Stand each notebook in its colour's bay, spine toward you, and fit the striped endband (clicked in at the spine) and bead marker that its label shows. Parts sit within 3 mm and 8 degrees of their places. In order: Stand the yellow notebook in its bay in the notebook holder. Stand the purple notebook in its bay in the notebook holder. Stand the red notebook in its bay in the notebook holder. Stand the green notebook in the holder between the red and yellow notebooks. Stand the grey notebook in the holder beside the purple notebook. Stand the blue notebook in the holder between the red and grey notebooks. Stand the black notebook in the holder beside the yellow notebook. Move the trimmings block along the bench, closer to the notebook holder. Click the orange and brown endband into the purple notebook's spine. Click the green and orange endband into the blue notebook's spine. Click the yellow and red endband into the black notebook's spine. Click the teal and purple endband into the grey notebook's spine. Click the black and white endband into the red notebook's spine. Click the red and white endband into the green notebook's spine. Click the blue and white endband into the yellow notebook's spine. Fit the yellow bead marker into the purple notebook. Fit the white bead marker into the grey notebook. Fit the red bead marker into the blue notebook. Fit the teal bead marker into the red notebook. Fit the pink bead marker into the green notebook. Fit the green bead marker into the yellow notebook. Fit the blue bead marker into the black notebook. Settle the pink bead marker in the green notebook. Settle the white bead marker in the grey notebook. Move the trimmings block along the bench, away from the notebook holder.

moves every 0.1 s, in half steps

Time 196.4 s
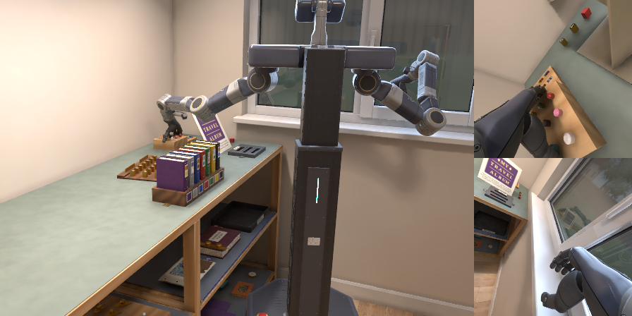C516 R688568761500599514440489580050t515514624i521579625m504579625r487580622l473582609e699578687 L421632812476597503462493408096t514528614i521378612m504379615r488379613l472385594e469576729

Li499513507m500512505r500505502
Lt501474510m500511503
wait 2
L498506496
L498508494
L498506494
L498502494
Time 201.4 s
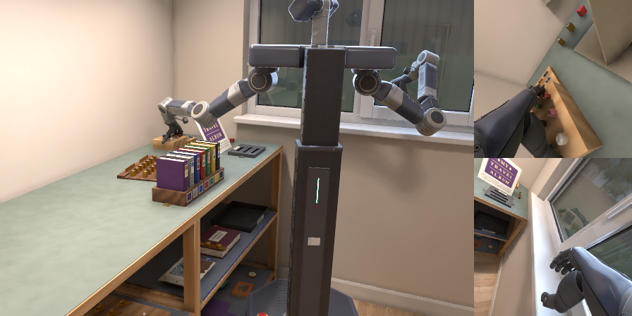C516 R688568761500599514440489580050t515514624i521579625m504579625r487580622l473582609e699578687 L421633810472596509461497408096t512535608i521373609m504375613r487376611l472385594e470581724

Li500503503r500501500
hold
hold
hold
Li501505503r500499500
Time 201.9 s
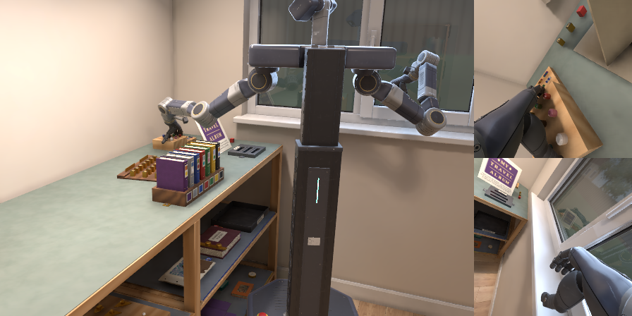C516 R688568761500599514440489580050t515514624i521579625m504579625r487580622l473582609e699578687 L421633810473596509461497408096t512535608i521372609m504375613r487375610l472385594e470581724

hold
L500510492r500501500
L494512480r500502501
L488512469m499502501
L485512458t503497502r500501501
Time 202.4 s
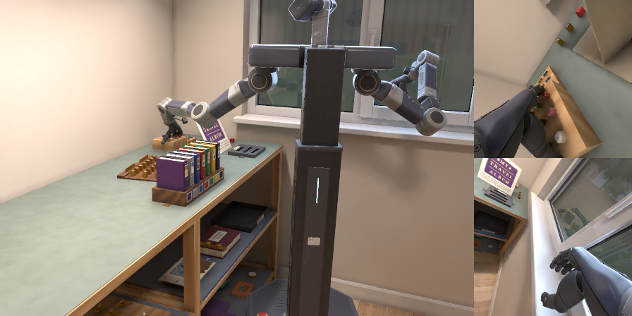C516 R689568762500599514441489580050t515514624i521579625m504579625r487580622l473582609e699578686 L421633808473596509461497408096t512534608i521371608m504374612r487374609l472385594e470582722

L481512451m500504502r500503501
L479512449
L479512449
L479512452
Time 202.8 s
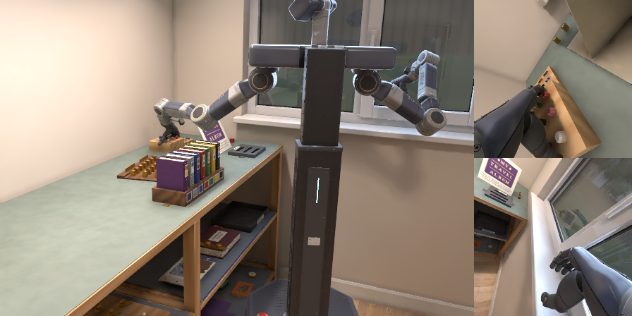C516 R689568761500599514441489580050t515514624i521579625m504579625r487580622l473582609e699578686 L417633800473596509461498408096t513534608i521371608m504374612r487374609l472385594e470583717

L480512452t503498501i501507505r500502501
L480510452500498500500
L481508451499498501500
L481506451e498502470
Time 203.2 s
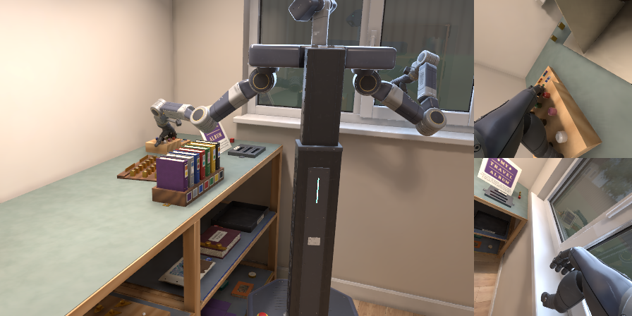C516 R688568761500599514440489580050t515514624i521579625m504579625r487580622l473582609e699578686 L414633792472596508461497408096t514534608i521370608m504374612r487374609l472385594e470585713

L481506454499500501500t501499501
L481504456
L487504465i501505503m500502501r500501501
L491504477t500499500i500501501m500501500r500499500l500499500
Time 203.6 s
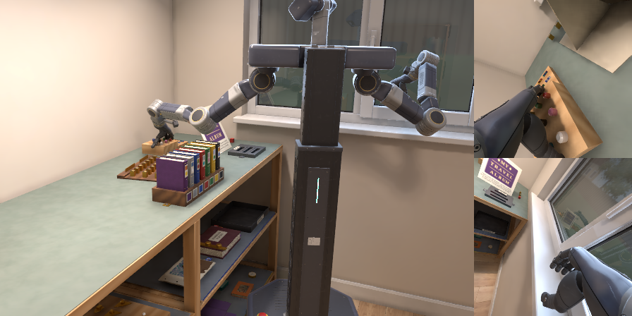C516 R688568761500599514440489580050t515514624i521579625m504579625r487580622l473582609e699578687 L412633786471595508461496408096t514534608i521371608m504374613r487374609l472385594e470585708

L497506486500500503500t500500499i500498499m500498499r500498499l500499499
L504506487502500507500r500499499
L510504487503500511500t500500501
L514506486503500514500
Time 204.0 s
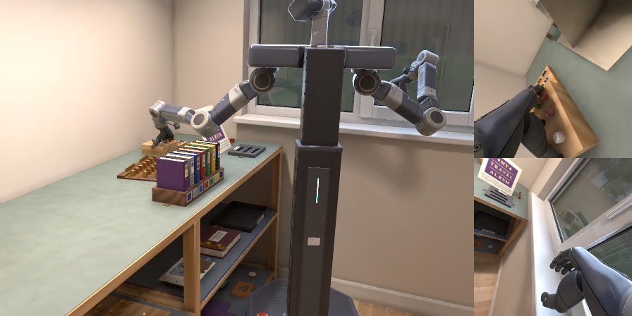C516 R688568761500599514440489580050t515514624i521579625m504579625r487580622l473582609e699578687 L413633784465593510461495408096t513534607i519367606m504372611r487372608l472384593e472588705

L515506487503500511500m500501500
L510504493502500507500t501500500i502503502
Li502504502r500501500
L501504496t502499500i503504503
Lt503500500i503505503m500503502r500502502l500501501
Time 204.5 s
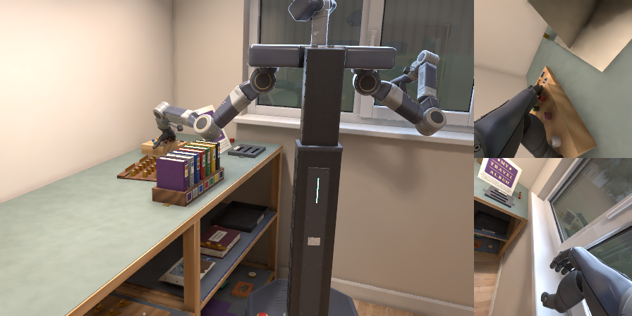C516 R688568761500599514440489580050t515514624i521579625m504579625r487580622l473582609e699578687 L414634783461592511462495408096t513535607i520368606m504372611r487373608l472384593e475591702

Lt502500500i502503502m500511508r500510508l500504504
Lt501496503i501505503m500503501r500504503l499497498
Lt501495504m500500499r500501501
Lt501493506i500504503m501499498r501501500l500496497
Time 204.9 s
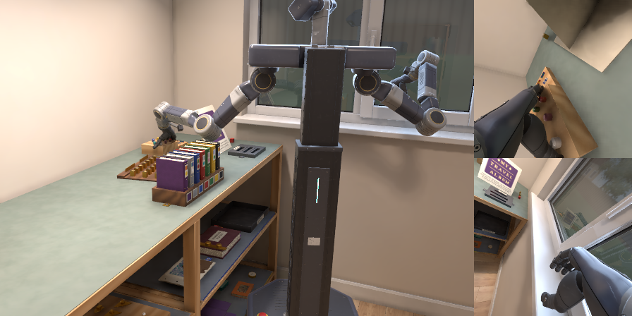C516 R688568761500599514440489580050t515514624i521579625m504579625r487580622l473582609e699578687 L414633783461591511462494408096t514535607i521371607m504375613r487375611l471382592e475591702

Lt501494505r501501500
Li500503502m500502500
hold
hold
L500498497t500498501i500502502m500501501r500501500l500499499
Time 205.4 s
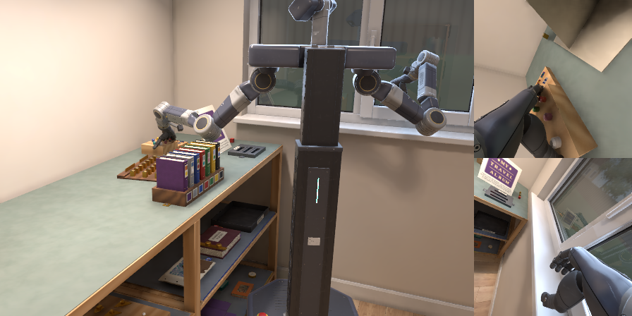C516 R688568761500599514440489580050t515514624i521579625m504579625r487580622l473582609e699578687 L414633783461591510462494408096t514534609i521371607m504375612r487375610l472384593e475591702

L500494497497500500500t500499500i500500501m500500501r500501500
Lt500501499i500499500m500499499r500499499
Lt500502498i500500499m500498498r500498499l500498498
L500498497i500501500
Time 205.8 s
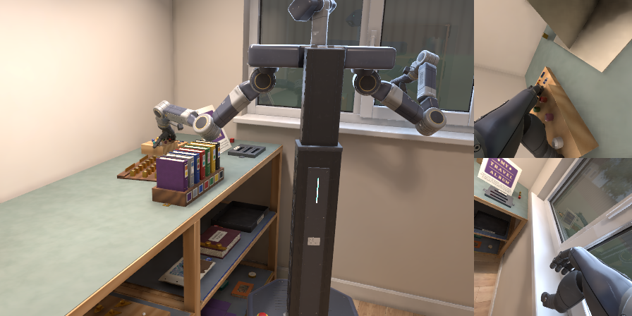C516 R688568761500599514440489580050t515514624i521579625m504579625r487580622l473582609e699578687 L414633783461592509462493408096t514534608i521370607m504374612r487375609l472383593e474591702

Lt501494506m500509508r500509507l500505504
Lt501488509m500512509r500511508
Lt501488509m500509507r500501500
Lt501492506i500502502m500501499r500501500l499494495
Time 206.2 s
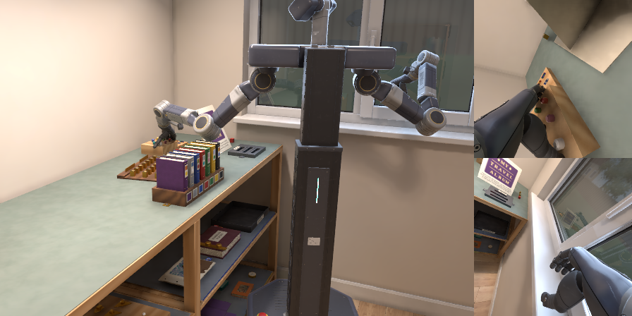C516 R688568761500599514441489580050t515514624i521579625m504579625r487580622l473582609e699578687 L414632783461592509461493408096t514531612i521371607m504378617r487378613l473391599e474590702

L499504496500500500500t502488505i500507504m500503498r500500499
Lt502479509i500511506m500508500r500505502
Lt502478509i500511506m500511502r500507503
Lt501478508i500514508m500516505r500508504l500501501
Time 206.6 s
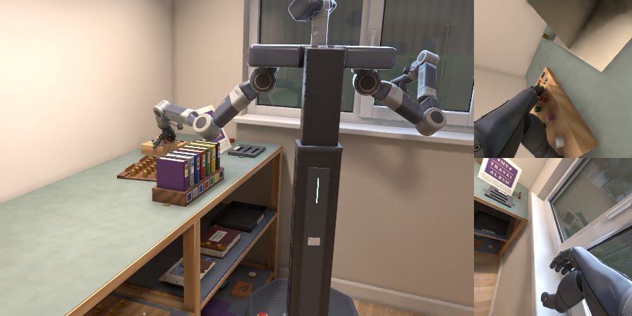C516 R688568761500599514440489580050t515514624i521579625m504579625r487580622l473582609e699578687 L414632783461591509461492408096t515527615i520375610m504376614r487377611l471383592e474590702

Lt501476509l500503502
Lm500514505
Li501510506
hold
